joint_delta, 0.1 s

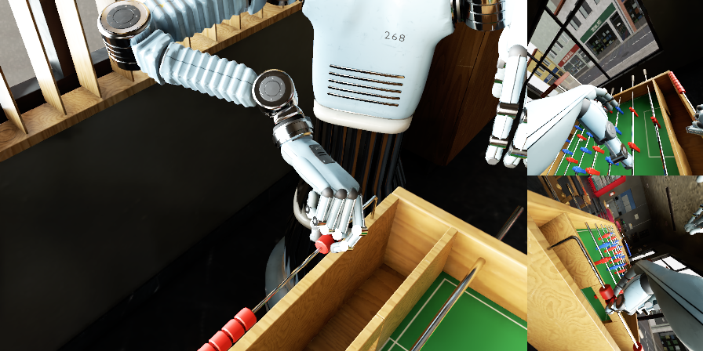R joints 66 60 -72 132 -158 47 -148, 481 13 948, 46 -12 -88, 41 91 9, 1, tips 17 68 127, 16 105 127, 7 65 73, -9 63 59, -22 63 52. L joints 79 80 -25 130 78 -99 64, 464 190 1213, 0 0 -100, -100 0 0, 108, tips 16 -23 126, 25 -155 127, 7 -155 127, -11 -156 122, -28 -156 103. Torso joints 382. Camera 987 72 1553, -69 -23 -68, -31 95 0

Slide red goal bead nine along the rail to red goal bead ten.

R500500499505502505501499t500501499i500497500m500502499r500501504l501499503 L501499499500499499501500
